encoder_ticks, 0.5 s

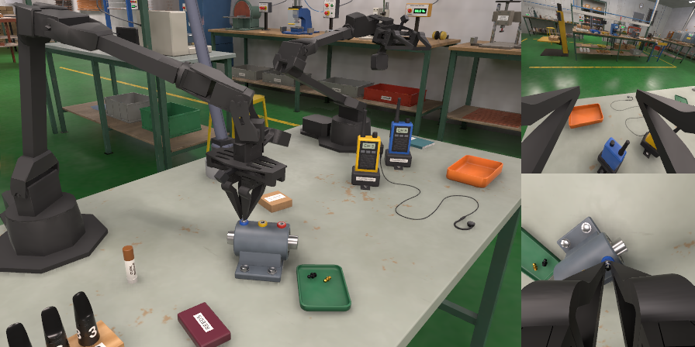R joints 42 11 101 0 68 -59, 356 -205 894, 0 1 -100, -98 -19 0, 6. L joints -83 -63 142 77 99 104, 258 477 1121, 94 -23 -25, -22 -97 8, 66. Camera 878 -609 1250, -70 59 -39, 65 76 0
2523,2178,3192,2049,2819,1373,6,1106,1331,3668,2921,3173,3228,66

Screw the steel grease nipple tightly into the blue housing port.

2519,2181,3187,2049,2820,2062,0,1106,1331,3668,2921,3173,3228,66
